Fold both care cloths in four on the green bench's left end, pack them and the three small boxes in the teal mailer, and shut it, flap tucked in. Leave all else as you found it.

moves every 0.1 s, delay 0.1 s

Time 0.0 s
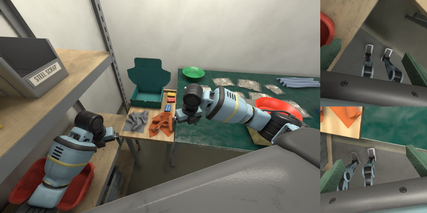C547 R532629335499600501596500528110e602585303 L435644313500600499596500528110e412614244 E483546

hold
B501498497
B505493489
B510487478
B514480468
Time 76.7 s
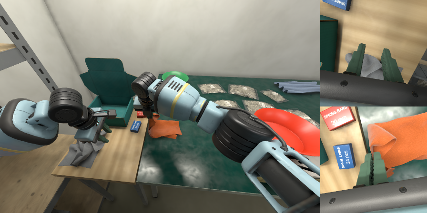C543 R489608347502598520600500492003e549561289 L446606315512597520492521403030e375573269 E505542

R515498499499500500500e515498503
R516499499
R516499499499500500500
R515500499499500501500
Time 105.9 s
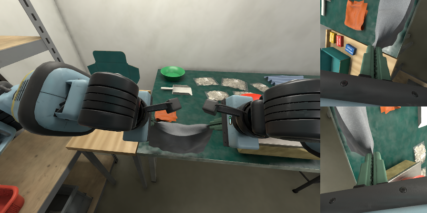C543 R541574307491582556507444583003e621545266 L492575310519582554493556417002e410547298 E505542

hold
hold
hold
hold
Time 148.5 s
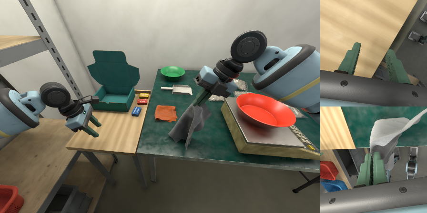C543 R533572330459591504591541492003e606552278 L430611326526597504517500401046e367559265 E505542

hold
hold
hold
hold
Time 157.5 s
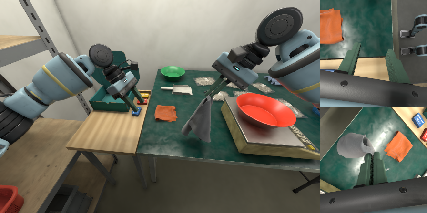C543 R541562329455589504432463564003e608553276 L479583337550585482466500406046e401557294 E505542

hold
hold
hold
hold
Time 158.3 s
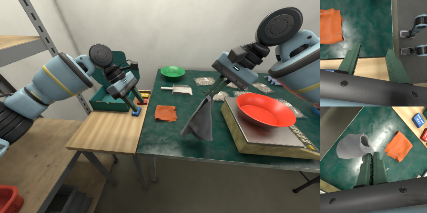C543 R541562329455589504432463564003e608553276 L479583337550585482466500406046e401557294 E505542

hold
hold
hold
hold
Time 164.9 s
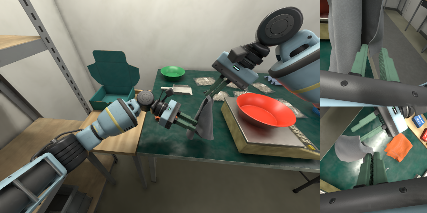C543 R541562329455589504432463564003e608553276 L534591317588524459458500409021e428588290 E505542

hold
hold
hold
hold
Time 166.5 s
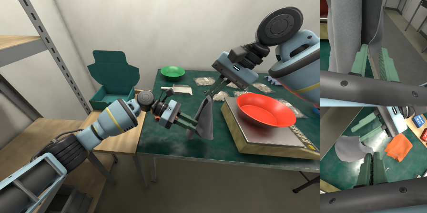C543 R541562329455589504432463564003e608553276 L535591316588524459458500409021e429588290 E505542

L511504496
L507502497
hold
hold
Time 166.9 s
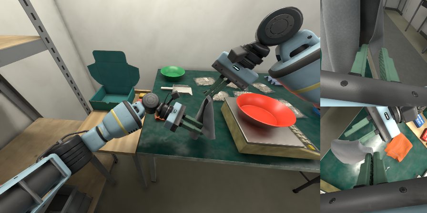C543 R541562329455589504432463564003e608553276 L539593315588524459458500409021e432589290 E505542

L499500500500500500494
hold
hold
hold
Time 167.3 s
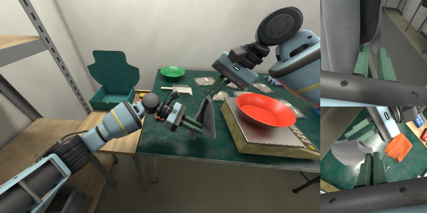C543 R541562329455589504432463564003e608553276 L539593315588524459458500409015e431589290 E505542

L500500500500500500495
hold
L500500500500500500496
hold
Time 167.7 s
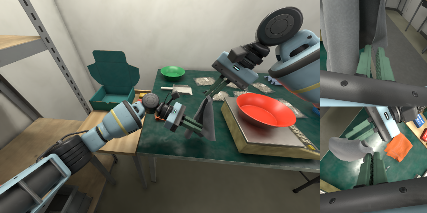C543 R541562329455589504432463564003e608553276 L539593315588524459458500409010e431589290 E505542

L500500500500500500495
hold
hold
hold
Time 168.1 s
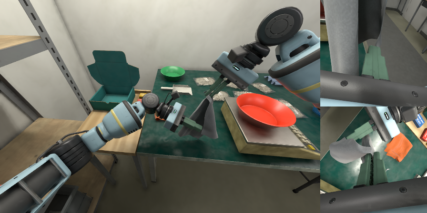C543 R541562329455589504432463564003e608553276 L539593315588524459458500409000e431589290 E505542

hold
hold
hold
hold
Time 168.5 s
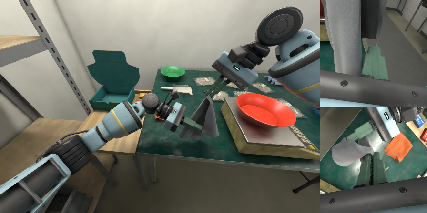C543 R541562329455589504432463564003e608553276 L539593315588524459458500409000e431589290 E505542

hold
hold
hold
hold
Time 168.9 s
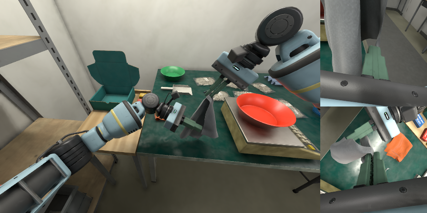C543 R541562329455589504432463564003e608553276 L539593315588524459458500409000e431589290 E505542

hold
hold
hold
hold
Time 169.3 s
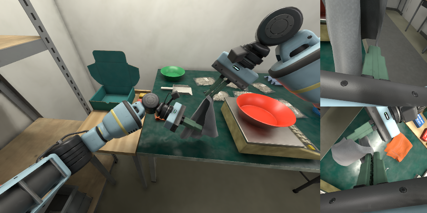C543 R541562329455589504432463564003e608553276 L539593315588524459458500409000e431589290 E505542

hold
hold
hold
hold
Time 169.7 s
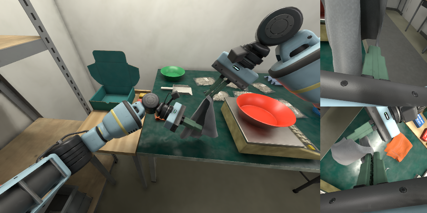C543 R541562329455589504432463564003e608553276 L539593315588524459458500409000e431589290 E505542

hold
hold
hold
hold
L495499503500500500510
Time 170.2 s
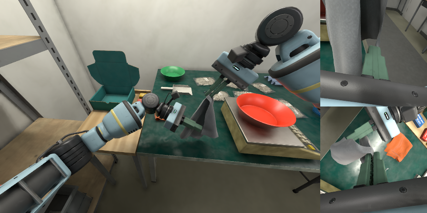C543 R541562329455589504432463564003e608553276 L539593315588524459458500409000e431589290 E505542

L490498506500500500515
L487497507
L487497506500500499510
L487497507
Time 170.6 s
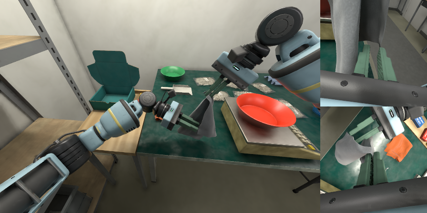C543 R541562329455589504432463564003e608553276 L535592317588524459458500409022e429589290 E505542

L486497508500500500510
L486496508e491494503
L487497507
L491499505
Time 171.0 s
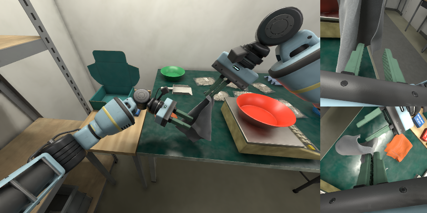C543 R541562329455589504432463564003e608553276 L529590321588524459458500409034e425587291 E505542

hold
hold
hold
hold
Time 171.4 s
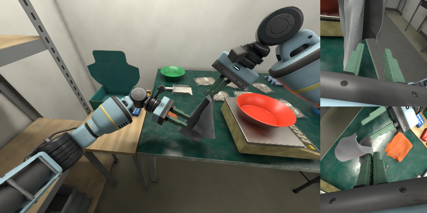C543 R541561329455589504432463564003e608553276 L527590321588524459458500409034e425587291 E505542

hold
hold
hold
hold
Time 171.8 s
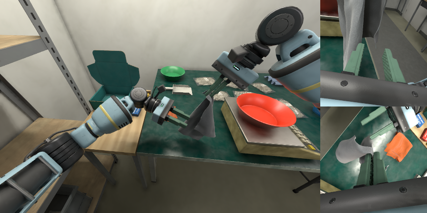C543 R541561329455589504432463564003e608553276 L527590321588524459458500409034e425587291 E505542

hold
hold
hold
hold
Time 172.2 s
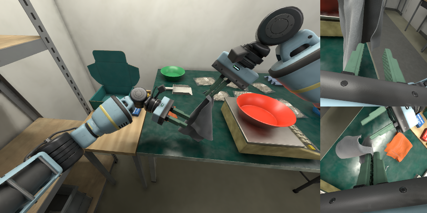C543 R541561329455589504432463564003e608553276 L527590321588524459458500409034e425587291 E505542

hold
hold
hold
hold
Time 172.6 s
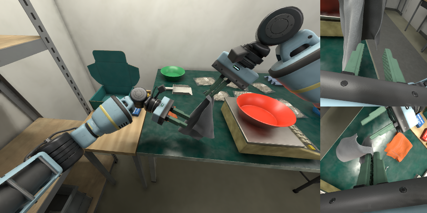C543 R541561329455589504432463564003e608553276 L527590321588524459458500409034e425587291 E505542

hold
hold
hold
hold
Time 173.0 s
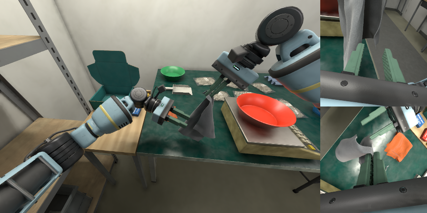C543 R541561329455589504432463564003e608553276 L527590321588524459458500409034e425587291 E505542

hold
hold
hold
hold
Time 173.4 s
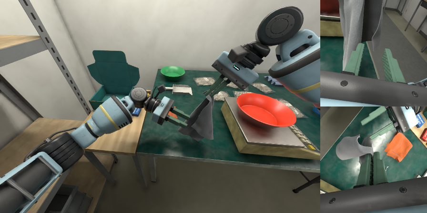C543 R541561329455589504432463564003e608553276 L527590321588524459458500409034e425587291 E505542

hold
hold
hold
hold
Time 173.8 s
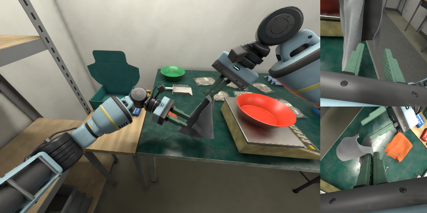C543 R541561329455589504432463564003e608553276 L527590321588524459458500409034e425587291 E505542

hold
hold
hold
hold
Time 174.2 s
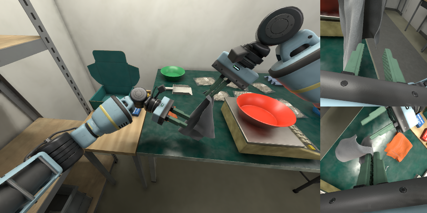C543 R541561329455589504432463564003e608553276 L527590321588524459458500409034e425587291 E505542

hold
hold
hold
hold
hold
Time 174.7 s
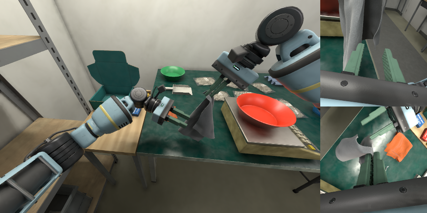C543 R541561329455589504432463564003e608553276 L527590321588524459458500409034e425587291 E505542

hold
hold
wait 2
L503503497500500500496
L506505494
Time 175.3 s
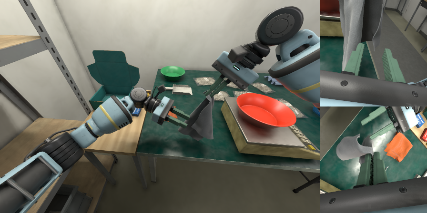C543 R541561329455589504432463564003e608553276 L527590321588524459458500409034e425587290 E505542

L509506493
L510505494
L511504494
L511503494
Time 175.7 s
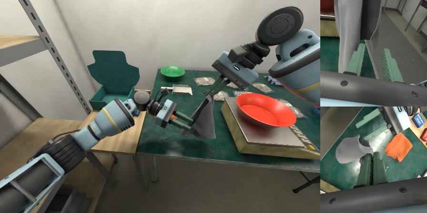C543 R541561329455589504432463564003e608553276 L531592318588524459458500409030e427589290 E505542

L511503494
L511503495
L507502497
hold
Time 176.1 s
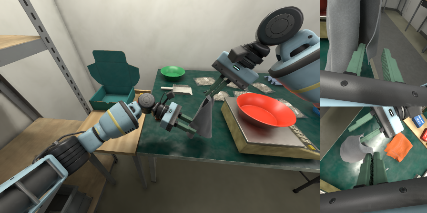C543 R541561329455589504432463564003e608553276 L536594316588524459458500409030e430590289 E505542

hold
hold
hold
hold
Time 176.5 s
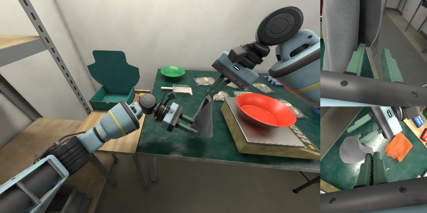C543 R541561329455589504432463564003e608553276 L536594316588524459458500409030e430590289 E505542

hold
hold
hold
hold
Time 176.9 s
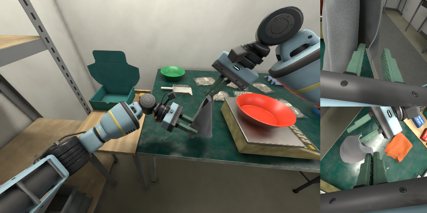C543 R541561329455589504432463564003e608553276 L536594316588524459458500409030e430590289 E505542

hold
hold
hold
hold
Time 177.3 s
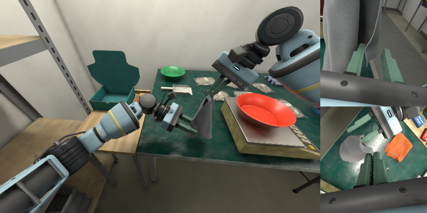C543 R541561329455589504432463564003e608553276 L536594316588524459458500409030e430590289 E505542

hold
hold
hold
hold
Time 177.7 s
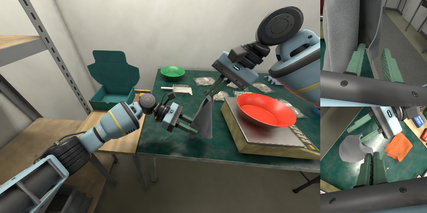C543 R541561329455589504432463564003e608553276 L536594316588524459458500409030e430590289 E505542

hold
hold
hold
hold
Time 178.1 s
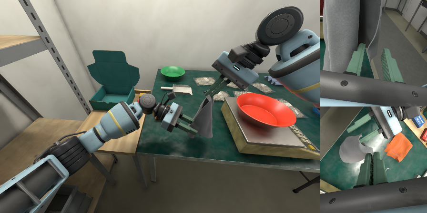C543 R541561329455589504432463564003e608553276 L536594316588524459458500409030e430590289 E505542

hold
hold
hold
L500500500500500500489
hold
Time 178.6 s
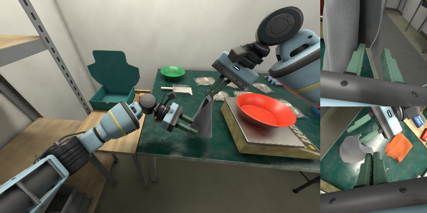C543 R541561329455589504432463564003e608553276 L536594316588524459458500409030e430590289 E505542

hold
hold
L500500500500500500491
hold
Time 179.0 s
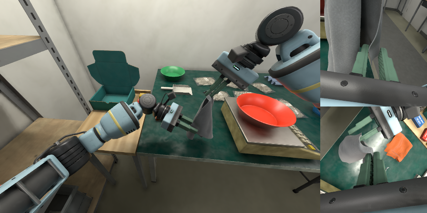C543 R541561329455589504432463564003e608553276 L536594316588524459458500409013e430590289 E505542

L500500500500500500495
L500500500500500500495
hold
hold
